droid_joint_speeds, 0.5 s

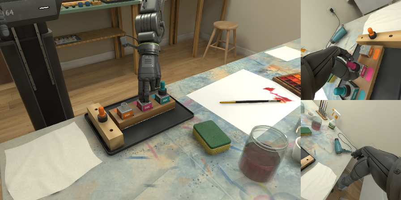R joints 127 38 -112 100 85 -68 63, 570 -141 347, 0 0 -100, 100 0 0, 81, tips 13 -10 103, 18 89 104, 3 90 105, -11 90 102, -24 88 86. L joints 97 44 -122 94 82 -27 17, 573 157 86, 0 0 -100, -76 64 0, 37, tips 14 -14 104, 20 -65 105, 5 -64 105, -8 -34 49, -18 -34 44. Torso joints 672. Base. Camera 1001 -169 442, -64 52 -57, 63 77 -1

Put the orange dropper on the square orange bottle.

[0.00, 0.00, 0.00, -0.01, 0.00, 0.00, -0.01, 0.00, 0.000, 0.000, 0.000, 0.000, 0.000, 0.000, 0.000, 0.000, 0.000, 0.000, 0.000, 0.000, 0.000, 0.000, 0.000, 0.16, -0.07, 0.09, 0.25, -0.53, -0.42, 1.07, 0.48, 0.000, 0.000, 0.000, 0.000, 0.000, 0.000, 0.000, 0.000, 0.000, 0.000, -0.001, 0.005, -0.001, -0.001, 0.002, -0.001, 0.000, 0.000, 0.000]
